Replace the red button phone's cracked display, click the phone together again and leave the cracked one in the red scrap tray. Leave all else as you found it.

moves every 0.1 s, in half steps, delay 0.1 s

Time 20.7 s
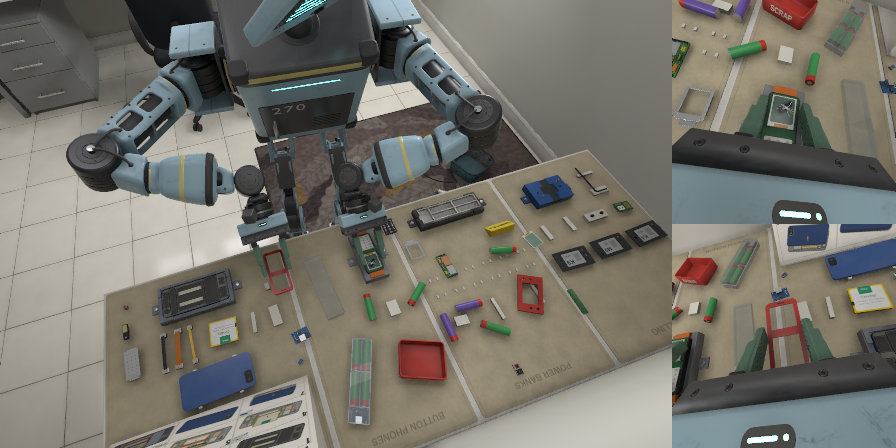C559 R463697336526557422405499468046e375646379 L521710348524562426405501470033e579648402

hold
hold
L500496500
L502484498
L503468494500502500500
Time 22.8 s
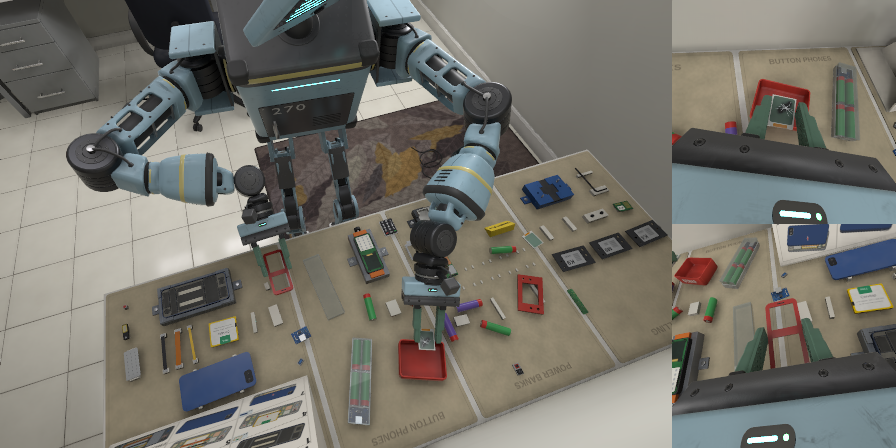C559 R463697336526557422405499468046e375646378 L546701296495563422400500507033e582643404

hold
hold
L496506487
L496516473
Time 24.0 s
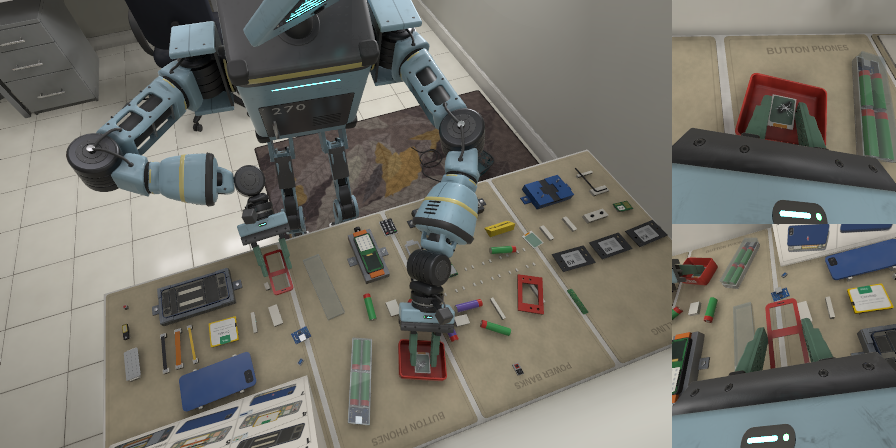C559 R463697336526557422405499468046e375646378 L545716288495562422400501507033e571655399

hold
hold
L500502500500500500510
hold
hold
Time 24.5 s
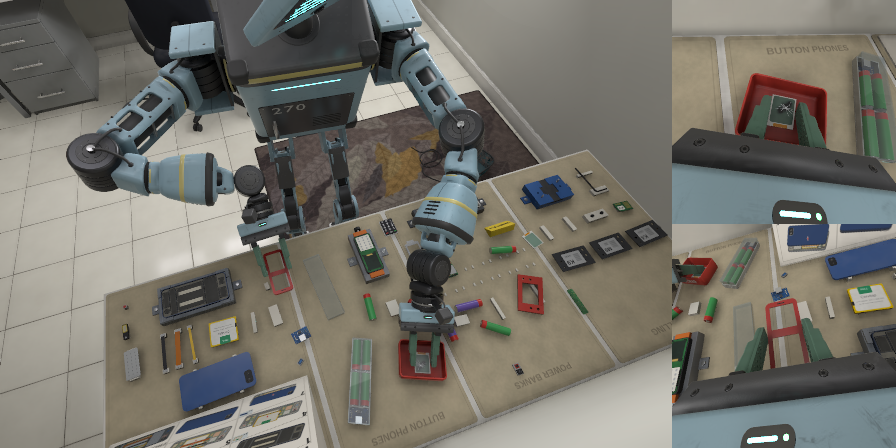C559 R463697336526557422405499468046e375646379 L545716288495562422400501507041e571655399

hold
L500488500e502486500
L502470502e508474501
L511450510500498500500e523460508
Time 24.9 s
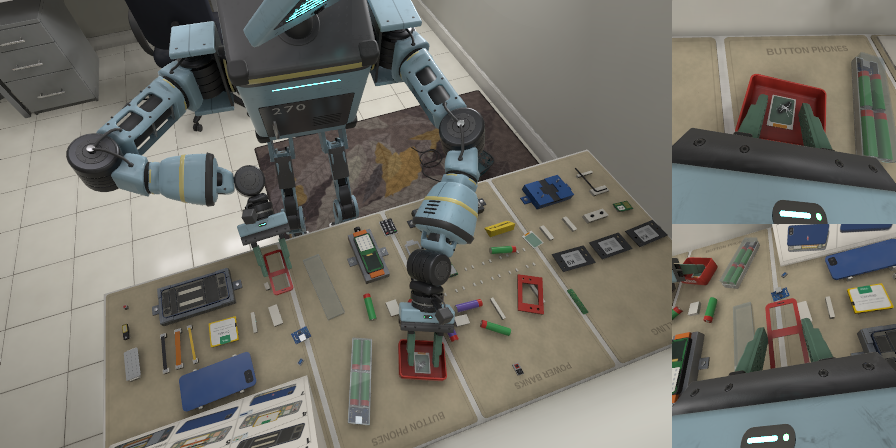C559 R463697336526557422405499468046e375646379 L545713288495562422400501507043e572652399

L525436522500494500500e544454519
L542438539500492500505e562456530
L558448554502488500500e572462542
L569466563502486500500e575466552
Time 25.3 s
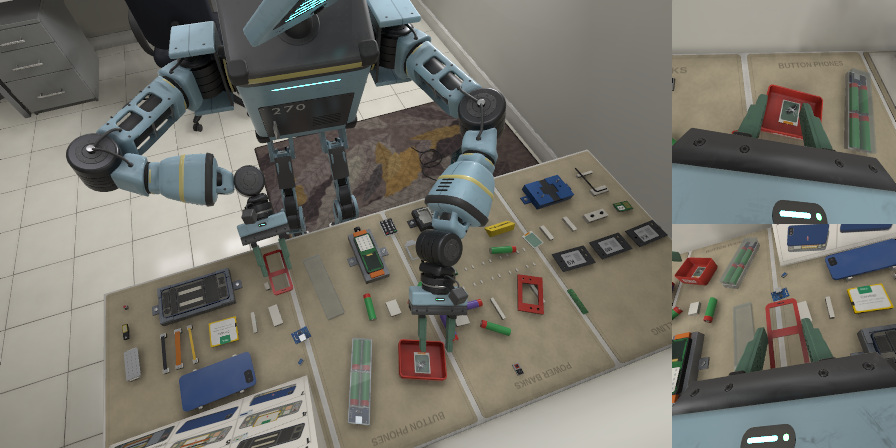C559 R463697336526557422405499468046e375646379 L554701296500563422400501500048e584643406

L575478566500486500500
L576488569500486500500
L578498571502484500500
L578498569502484500500e557494562
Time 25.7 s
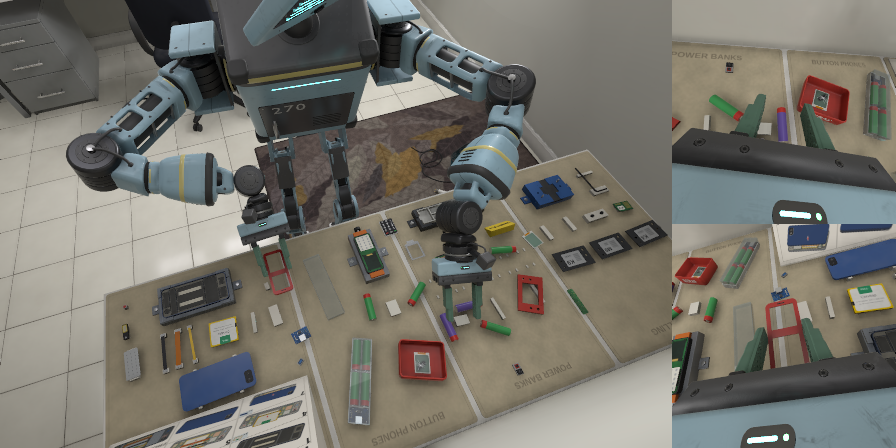C559 R463697336526557422405499468046e375646379 L570697311509563423401501489048e600640419

L578500569502484500500e553492565
L578502571502484500500e550498569
L578500571500484500500e546500570
L576502569500484500500
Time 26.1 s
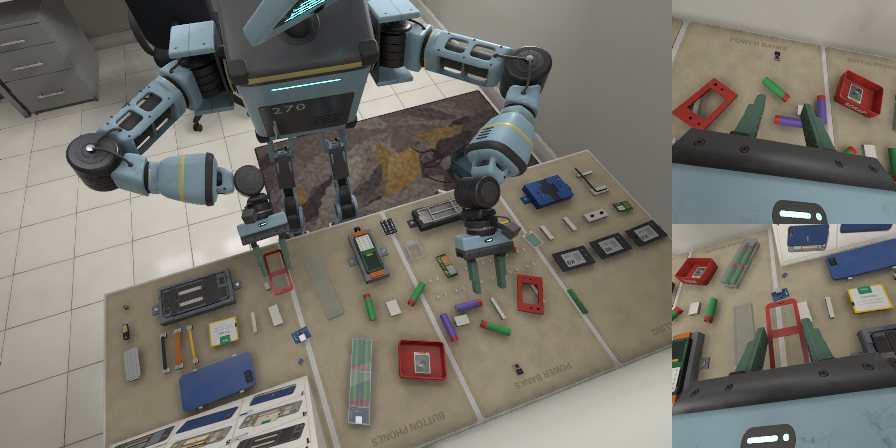C559 R463697336526557422405499468046e375646379 L587697327518563425403501477048e611639434

L578502569502484500500
L578500569502486500500
L578500571502486500500
L578502571502484500500e523504572
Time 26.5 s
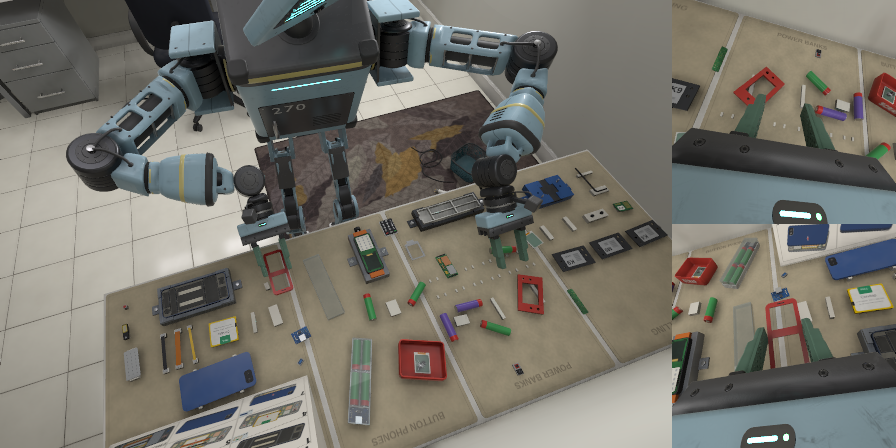C559 R463697336526557422405499468046e375646379 L605697343526564428406501466048e619642451

L578502569500484500500e519504574
L576508569500484500500
L576520569502484500500
L567534561502486500500
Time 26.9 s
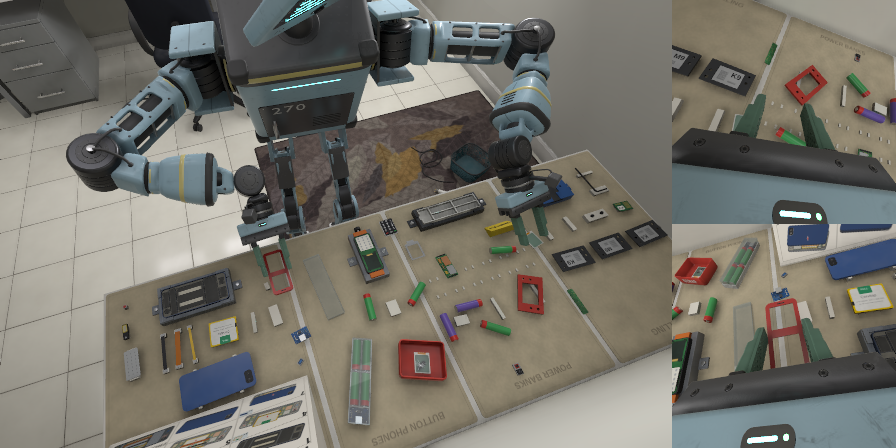C559 R463697336526557422405499468046e375646379 L622699358535565432411501455048e622644467

L551550548500490500500
L534554530500492498500
L516548513
L504532503
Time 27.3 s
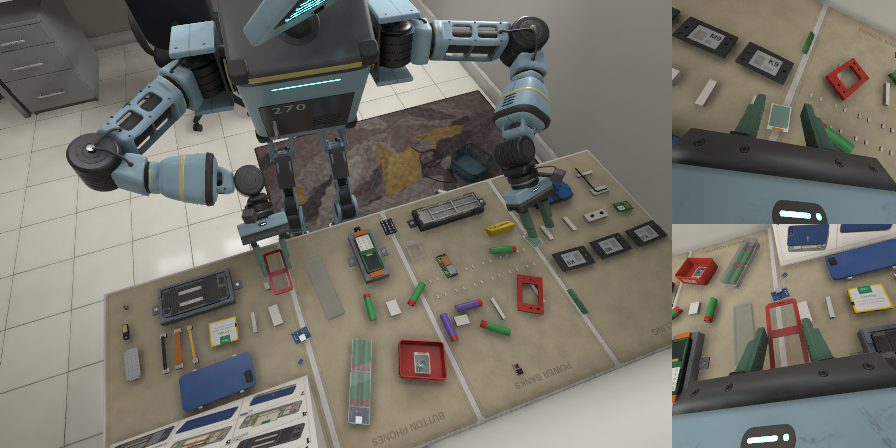C559 R463697336526557422405499468046e375646379 L630710365539565434414501450048e623647472

L500514500
L500502500
hold
hold
L498510498
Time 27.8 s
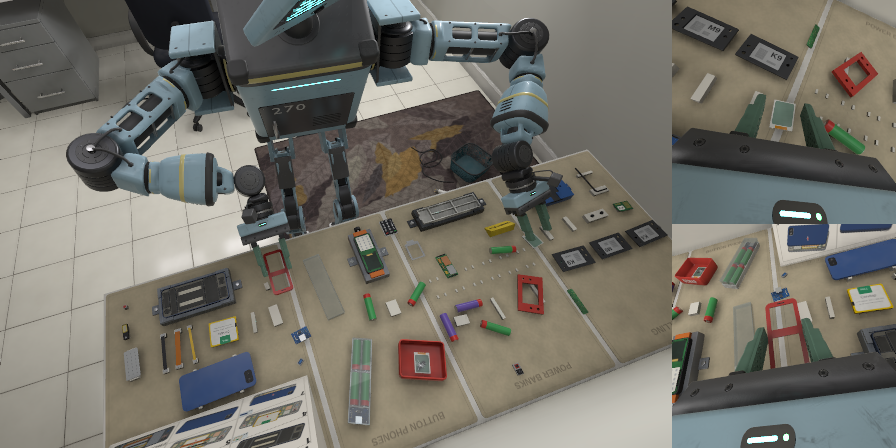C559 R463697336526557422405499468046e375646379 L630712366539564434414501450048e623648472

L497520495
L497524495
L498520498
L498514498
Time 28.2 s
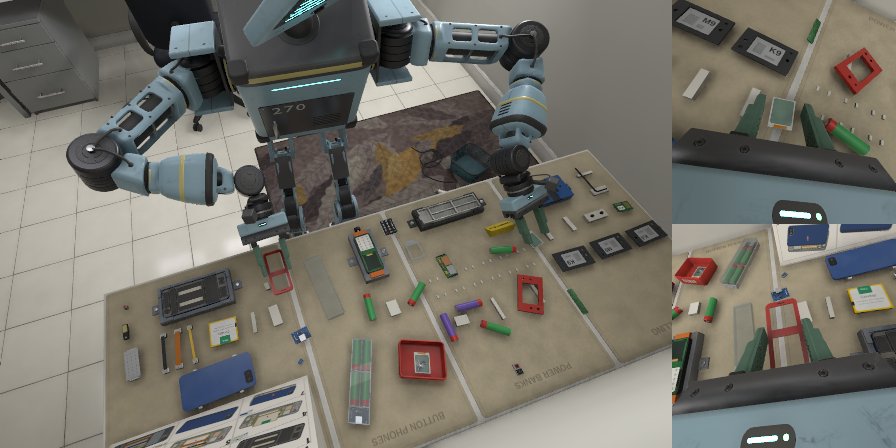C559 R463697336526557422405499468046e375646379 L629716365539565435414502450048e622649469

L500506498
L500502500
hold
L500500500500500502460
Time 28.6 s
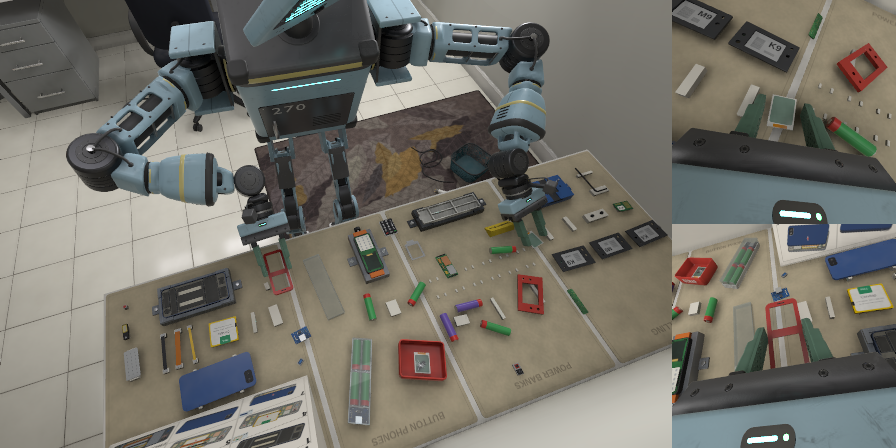C559 R463697336526557422405499468046e375646379 L629717365539564434414501450048e622649469

L500500500500500502460
L500500500500500500460
hold
hold
L500498500
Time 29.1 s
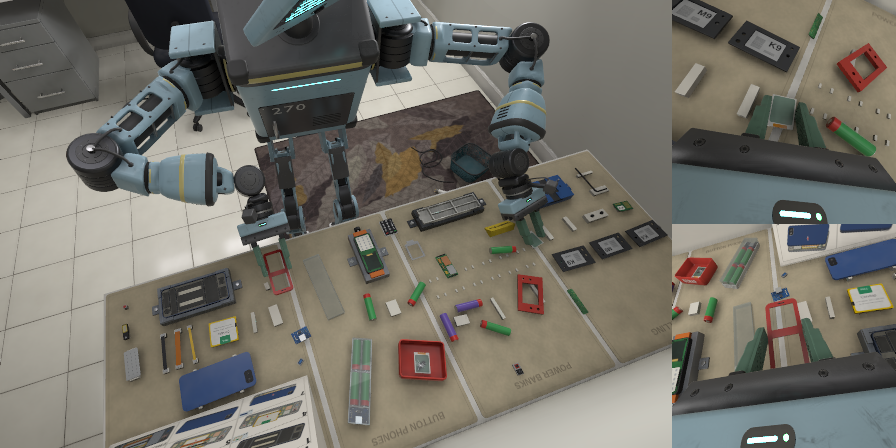C559 R463697336526557422405499468046e375646379 L629717365539565434414501450033e622649469

L500492500
L498474500
L490456498500502500500
L468442495e501484504
